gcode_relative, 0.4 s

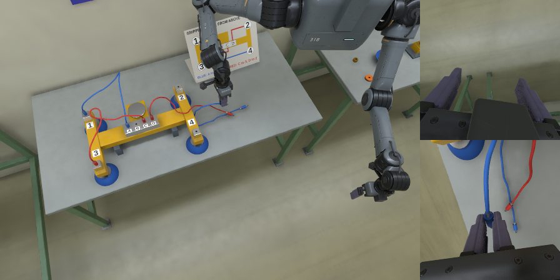R 165 -416 202, 15 8 -99, -92 -35 -16, 15. L 618 177 179, 0 0 -100, 0 -100 0, 94. Base. Camera 911 -497 1335, -43 1 -90, 1 100 1

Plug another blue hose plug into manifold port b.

T1 G91 G1 X35.3 Y-91.6 Z19.0 A-12.5 B-9.8 C-1.5 S0.2
